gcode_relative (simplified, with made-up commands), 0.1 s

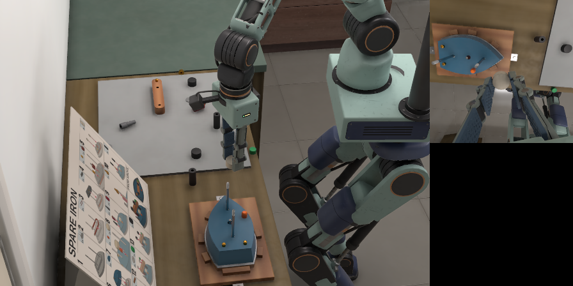R 365 306 959, 0 -1 -100, 46 -89 1, 30. Base. Camera 420 1418 1988, -1 -75 -66, -100 1 1

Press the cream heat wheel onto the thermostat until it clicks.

G91 G1 X1.3 Y20.7 Z6.7 A0.3 B0.1 C3.0 S18.9
